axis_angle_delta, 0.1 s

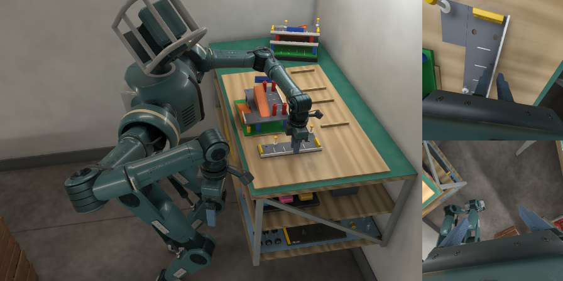R 287 -385 257, 0 0 -100, 0 -100 0, 110. L 487 113 42, 0 1 -100, 33 -94 -1, 20. Base. Camera 446 -1041 1071, -18 73 -66, 98 21 -4

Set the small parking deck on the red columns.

right position: 0.0 0.0 0.0
left position: 0.1 -0.2 -1.3; rotation: -0.26 -0.96 -0.07 0.1
base: 0.0 0.0 0.0
